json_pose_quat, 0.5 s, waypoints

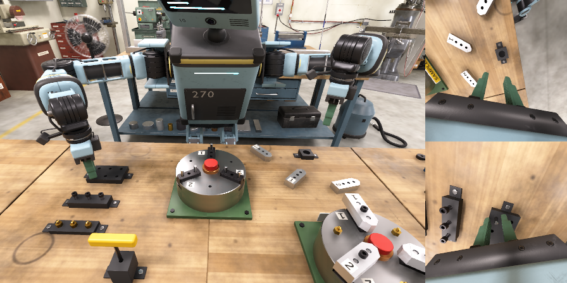R 485 -398 35, 0 0 -100, -90 -44 0, 24. L 410 345 171, 0 0 -100, -83 56 0, 34. Base. Camera 1016 -58 480, -84 5 -54, 5 100 2
{"right": {"position": [0.485, -0.398, 0.035], "rotation": [0.001, 0.848, -0.530, -0.002], "gripper": 0.024}, "left": {"position": [0.410, 0.345, 0.171], "rotation": [0.001, 0.471, -0.882, 0.002], "gripper": 0.034}, "base": [0.000, 0.000, 0.000]}

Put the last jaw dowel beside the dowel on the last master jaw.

{"right": {"rotation": [-0.001, 0.848, -0.530, 0.002], "gripper": 0.000}, "left": {"position": [0.411, 0.345, 0.171]}}
